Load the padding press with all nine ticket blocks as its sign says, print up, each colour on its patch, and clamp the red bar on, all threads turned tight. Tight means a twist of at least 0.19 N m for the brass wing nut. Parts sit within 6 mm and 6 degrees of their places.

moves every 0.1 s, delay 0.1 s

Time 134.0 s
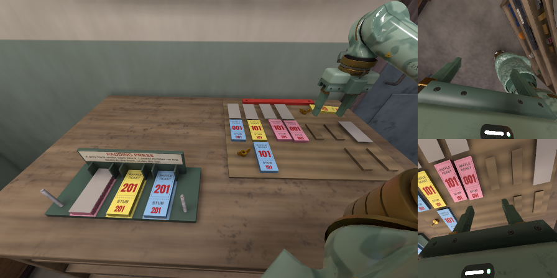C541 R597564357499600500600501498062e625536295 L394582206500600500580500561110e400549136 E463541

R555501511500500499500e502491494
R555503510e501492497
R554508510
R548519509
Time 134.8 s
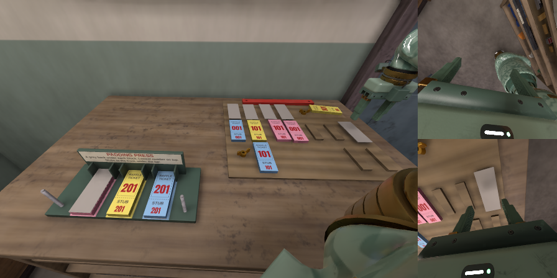C541 R633577366499600500600501498062e624537295 L394582206500600500580500561110e400549136 E463541

hold
R500500500
hold
R501501499
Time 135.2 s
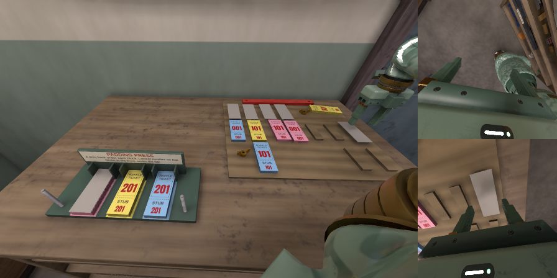C541 R634580366499600501600501498062e625538295 L394582206500600500580500561110e400549137 E463541

R501508499
R500516499499499499500
R500518500e500506500
R500517500e500507499
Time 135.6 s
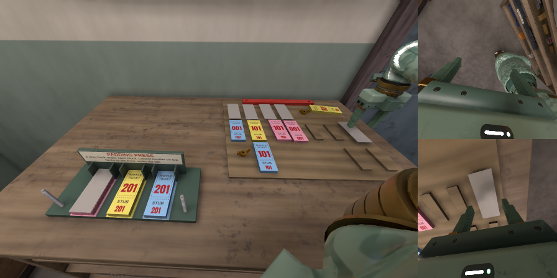C541 R634584366500600500600500498062e625539294 L394582206500600500580500561110e400549137 E463541

R500513500
R500507500
R500503500
hold
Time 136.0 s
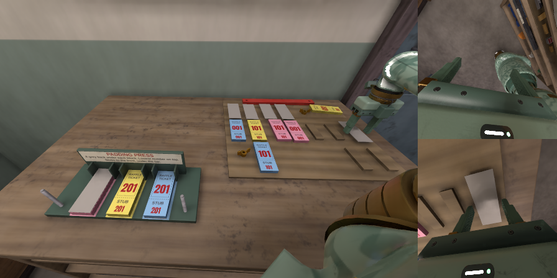C541 R634589366500600500600500498062e625540294 L394582206500600500580500561110e400549136 E463541

hold
R500499499500500500483
hold
hold
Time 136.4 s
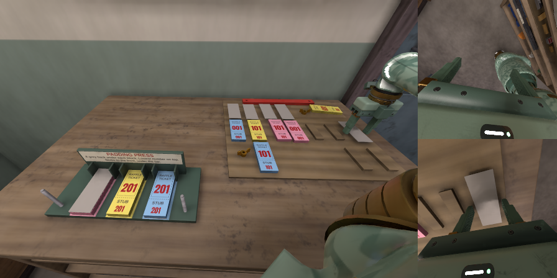C541 R634589365500600500600500498050e625540294 L394582206500600500580500561110e400549136 E463541

hold
hold
R500500500500500500495
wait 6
R500486499
R498471499
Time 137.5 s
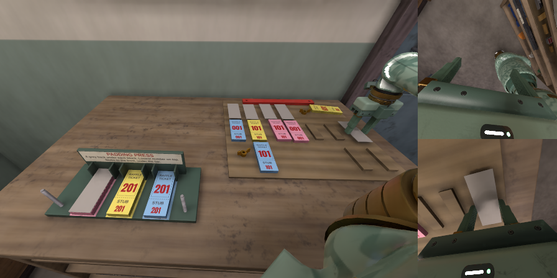C541 R634587365500600500600500498049e625539294 L394582206500600500580500561110e400549136 E463541

R493459499
R486454498
R474458495e499489501
R462467493e500491498
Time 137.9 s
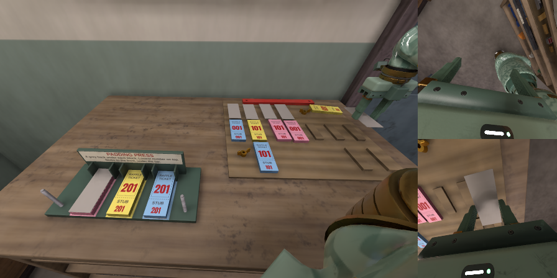C541 R627569364501600500600499499049e624534295 L394582206500600500580501561110e400549136 E463541

R453480492e500491498
R448491492e500492498
R446497491500500501500e499493501
R446499490e498496504
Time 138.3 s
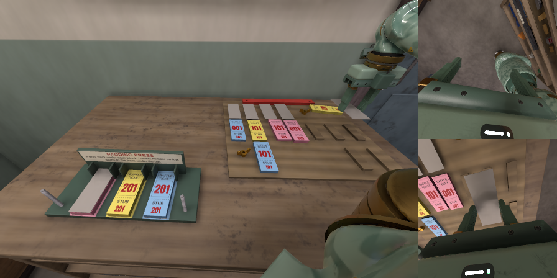C541 R606563360502600500600498499049e624531294 L394582206500600500580501561110e400549136 E463541

R446500489e497497506
R445500489e495498511
R446500488
R446500487500501501500
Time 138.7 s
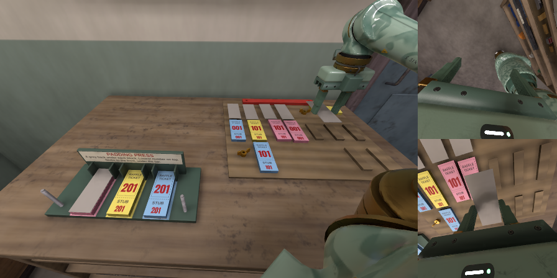C541 R583563355501600500600499499049e622530299 L394582206500600500580501561110e400549137 E463541

R446501486
R446500486
R446500485
R447500484
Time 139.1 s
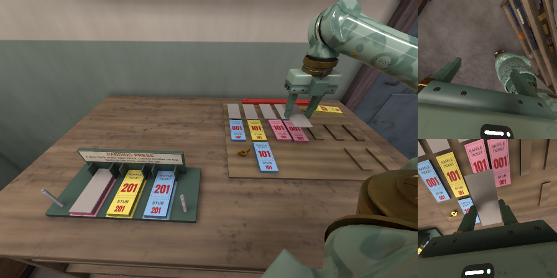C541 R560563349501600500600499498049e616532309 L394582206500600500580501561110e400549137 E463541

R447500483
R447500483e466516536 Le499500500
R448500483e465503532
R448498481500500501500e465495528
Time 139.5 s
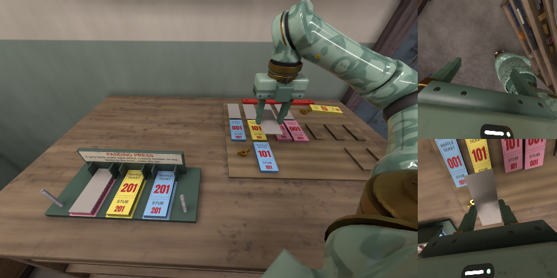C541 R537563341501600500600499498049e601537325 L394582206500600499580501561110e400548136 E463541

R449499479e464492525
R450500479e460489523
R450500479e459484520
R450500478e458479516
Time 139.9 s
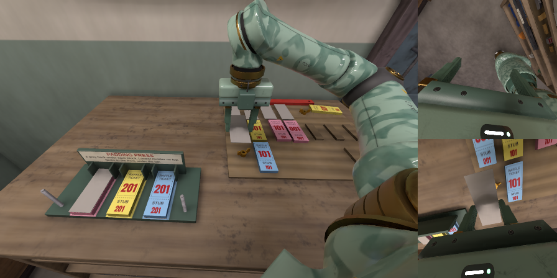C541 R516563332502600500600498498049e583532335 L394582206500600499580501561110e400548136 E463541

R450499477e457475512
R451499476e456476509
R451500476e455479506
R451501475e452480502
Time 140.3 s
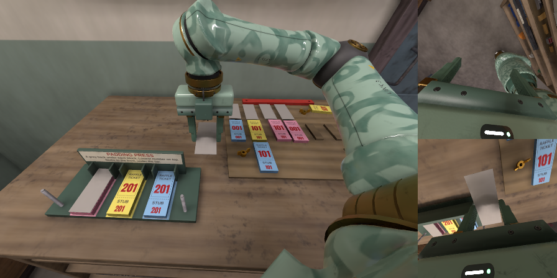C541 R494563321502600500600498498049e563521339 L395582206500600499580501561110e400548136 E463541

R452499474500501502500e451481498
R453499473
R453500472
R453500471
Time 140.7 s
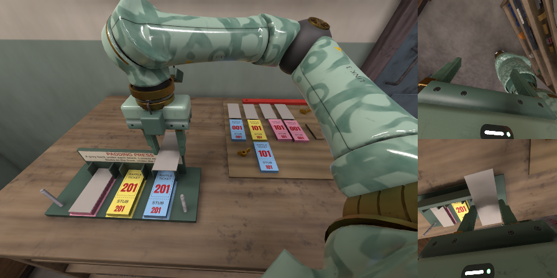C541 R474563309502600501600498497049e540514336 L395582206500600499580501561110e400548136 E463541

R454500470
R455502471e453499484
R461514478e460510487
R470526486e469520492
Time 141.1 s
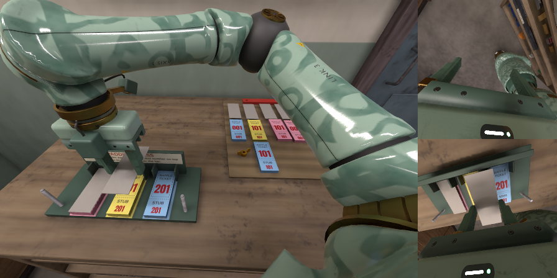C541 R456566297502600501600498497049e520514329 L395582206500600500580500561110e400548137 E463541

R483529496e484523499
R494526503
R500515504
R501505502
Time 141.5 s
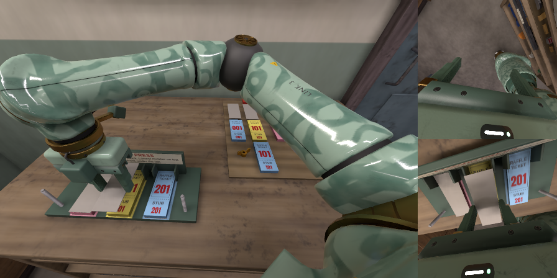C541 R451576296501600500600499497049e516521329 L394582206500600500580500561110e400548136 E463541

hold
hold
R500504505
R500509510
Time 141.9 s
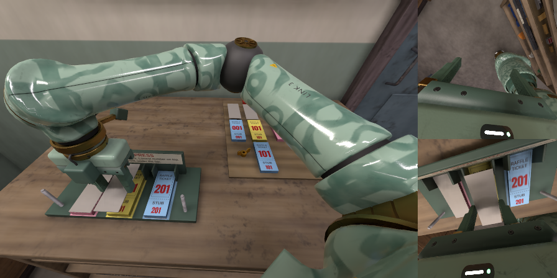C541 R451577297500600500600500497049e516522330 L394582206500600500580500561110e400549136 E463541

R501517508
R501521504
R500517501
R500511500500500501513
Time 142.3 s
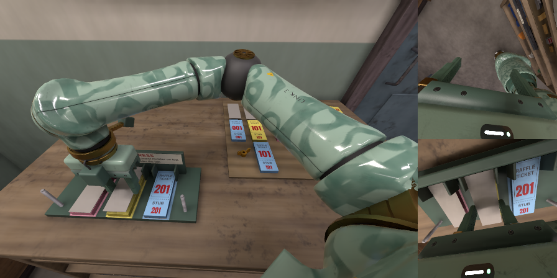C541 R451584300500600500600500497049e516528331 L394582206500600500580500561110e400549136 E463541

hold
hold
hold
R501497500
R501487500
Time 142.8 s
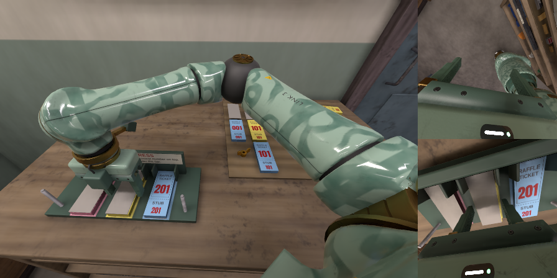C541 R451586300500600500600500497062e517528332 L394582206500600500580500561110e400549136 E463541

R501473501
R504461505e505477498
R509456512e512476500
R519465523e523480505
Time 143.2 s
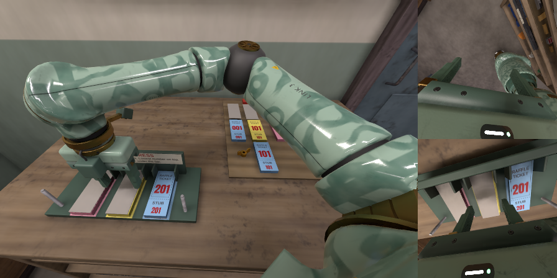C541 R452573302500600500600500497062e520519331 L394582206500600500580500561110e400548137 E463541

R527477533e532490510
R531490539500500499500e537501513
R532497541e537506512
R533500541
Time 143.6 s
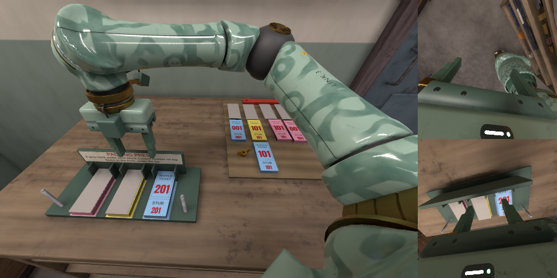C541 R463564316500600500600500497062e535518336 L394582206500600500580500561110e400549136 E463541

R533500541
R533500541
R533500541
R533500541
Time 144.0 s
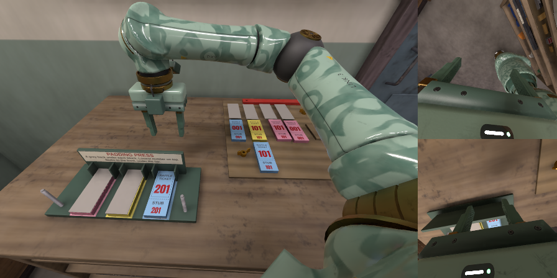C541 R477564335500600500600500497062e551521339 L394582206500600500580500561110e400549136 E463541

R533500540e528510501
R533500540e525510500
R533500541e520509500
R532500541
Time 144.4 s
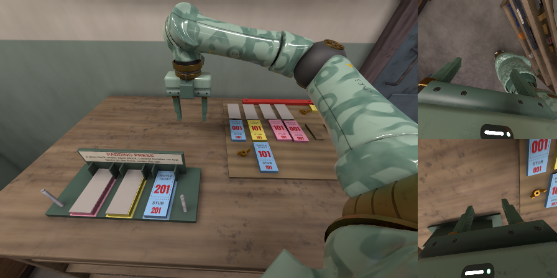C541 R491565353499600500600500497062e562526340 L394582206500600500580500561110e400549136 E463541

R532499541
R533499540
R533500540500500499500
R533500541
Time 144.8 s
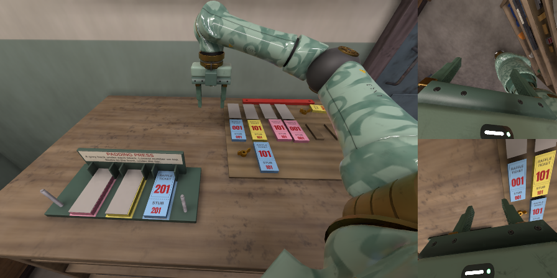C541 R505564371499600499600501497062e568527339 L394582206500600500580500561110e400549136 E463541

R532500541
R532504540
R531510539
R527520535
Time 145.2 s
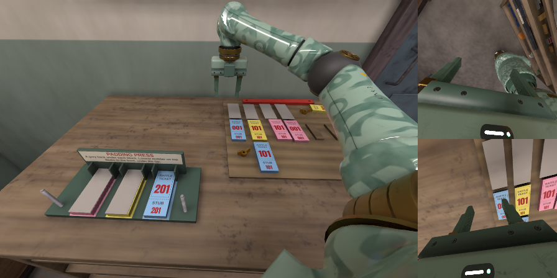C541 R519566390500600499600500497062e567530339 L394582206500600500580500561110e400549136 E463541

R521529528
R512530517
R504525507
R501513501
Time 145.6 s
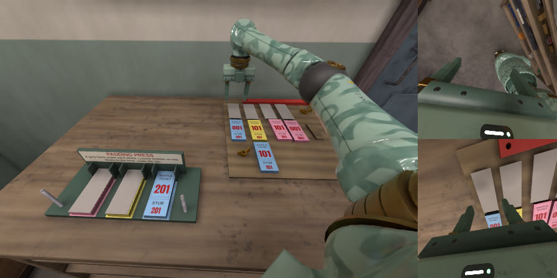C541 R527578400500600499600500497062e565536340 L394582206500600500580500561110e400548136 E463541

R500503500501499500500
hold
hold
R499500499
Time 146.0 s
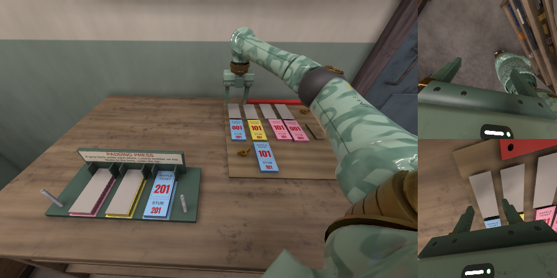C541 R527580400500600500600500498062e566536340 L394582206500600500580500561110e400548136 E463541

hold
R500504499
R499511498
R499516497
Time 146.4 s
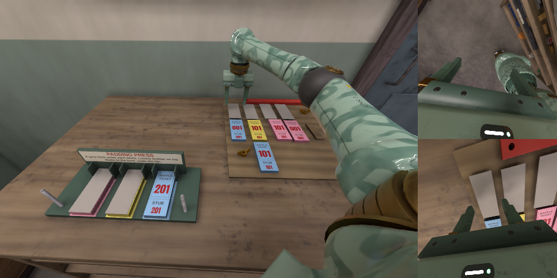C541 R527581400500600500600500498062e566537340 L394582206500600500580500561110e400548136 E463541

R499517497
R500514498
R500510499
R500505500
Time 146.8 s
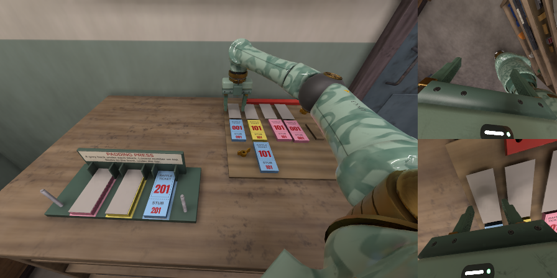C541 R526588399500600500600500498062e568540340 L394582206500600500580500561110e400548136 E463541

hold
hold
R501499500500500500483
hold
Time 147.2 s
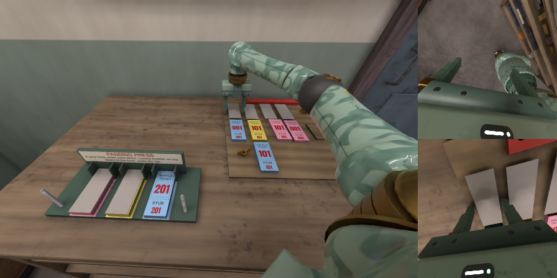C541 R526589399500600500600500498062e567541340 L394582206500600500580500561110e400548136 E463541

hold
hold
hold
R500499499501500500495
R500497499
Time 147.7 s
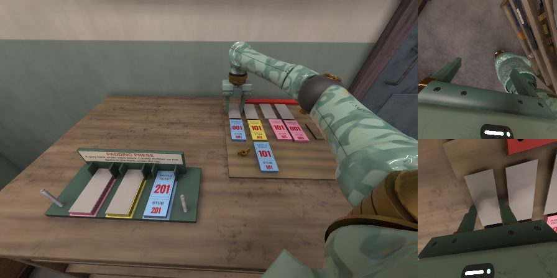C541 R526589399500600500600500498049e568541340 L394582206500600500580500561110e400548136 E463541

R500486499
R499471499
R496458494
R493452486
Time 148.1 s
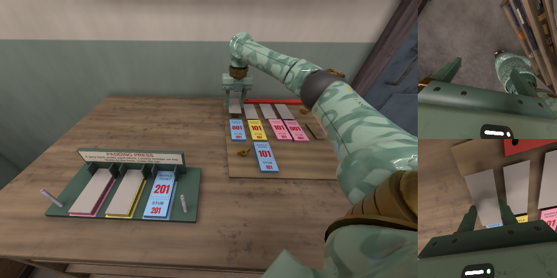C541 R525578398500600501600500498049e568536340 L394582206500600500580500561110e400548136 E463541

R487457474
R481468464
R477481457
R475491452
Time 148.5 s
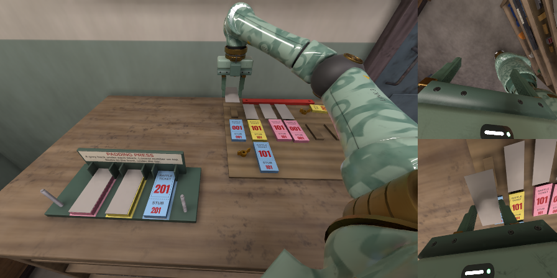C541 R518563384500600502600500498049e572529338 L394582206500600500580500561110e400548136 E463541

R474497450
R474500450
R473501450
R473500450498501501500
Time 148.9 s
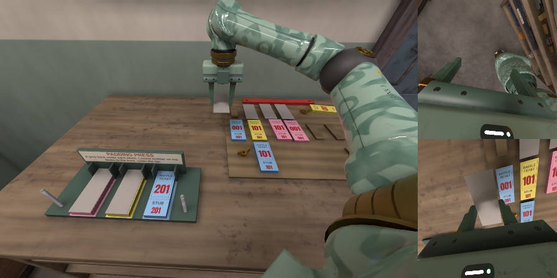C541 R507563362501600501600499498049e573526337 L394582206500600500580500561110e400548136 E463541

R473500450
R474500450
R473500450e481494503
R473500449
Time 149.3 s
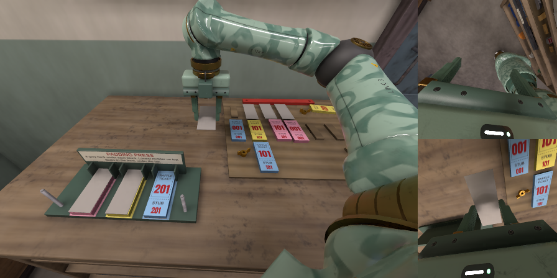C541 R496563341500600501600500497049e567522338 L394582206500600499580500561110e400548136 E463541

R473500449
R473500450
R473500450
R473500449
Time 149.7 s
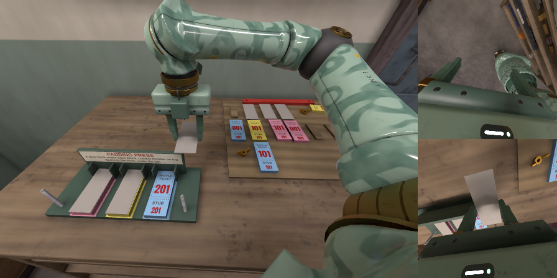C541 R485563319501600500600499497049e554517338 L394582206500600499580500561110e400548136 E463541

R473500449e462480493
R474502451e462474487
R477513459500501501500e464485489
R481526470
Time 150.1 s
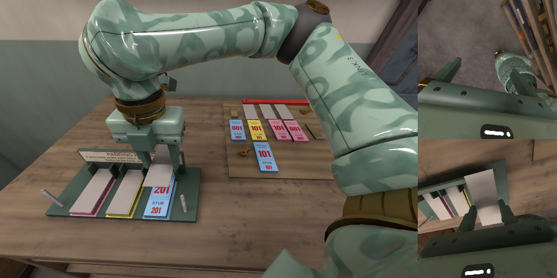C541 R475566299501600501600499496049e538509334 L394582206500600500580500561110e400549137 E463541

R489530486499500501500
R496526499
R500515502
R501505501
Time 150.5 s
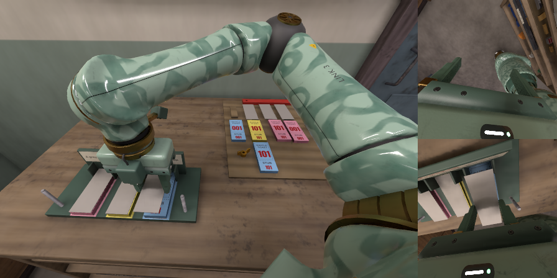C541 R472576296500600500600500496049e533514335 L394582206500600500580500561110e400549136 E463541

hold
hold
R501505504
R501510508
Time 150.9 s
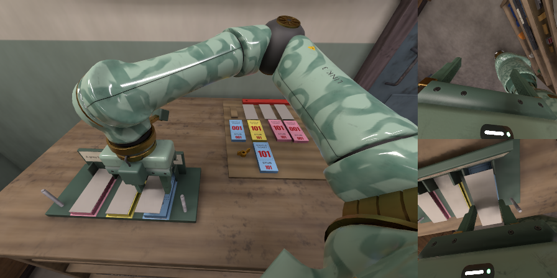C541 R472577297500600500600500496049e533515335 L394582206500600500580500561110e400549137 E463541

R501517508
R501521504500499500500
R500518501
R500511500500500500513
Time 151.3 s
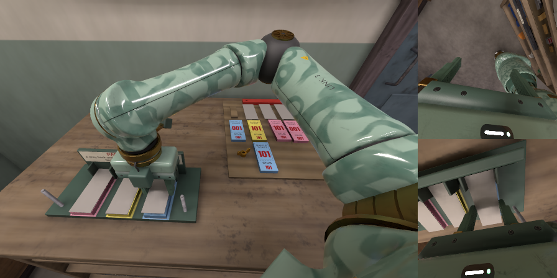C541 R472585299501600500600499497049e533521337 L394582206500600500580500561110e400549136 E463541

hold
hold
hold
R501498500
R501486500
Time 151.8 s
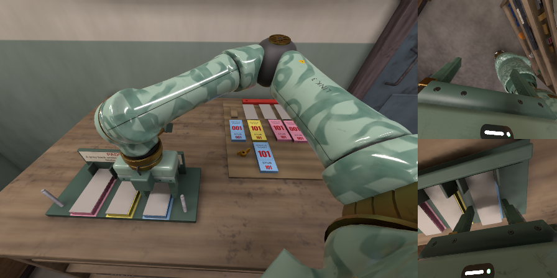C541 R472586300501600500600499497062e533521337 L394582206500600500580500561110e400549136 E463541

R501471500
R506459505e513478497
R514455512
R526466523
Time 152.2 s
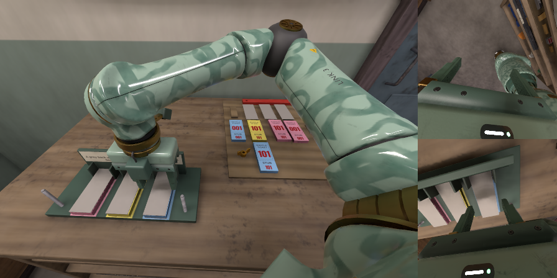C541 R474572301500600500600500497062e540512336 L394582206500600500580500561110e400549137 E463541

R535479531
R541491535
R542498537
R542501537
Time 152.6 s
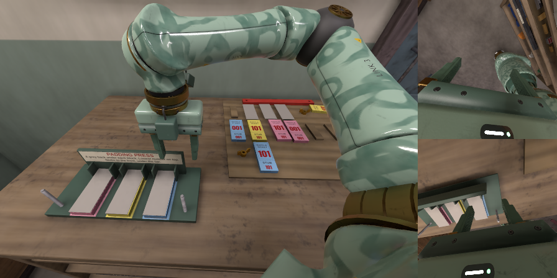C541 R489564315500600500600500497062e561513337 L394582206500600500580500561110e400549136 E463541

R543501537e548520497
R543500537500499499500e544518493
R543501538e541515490
R542501537e536515489
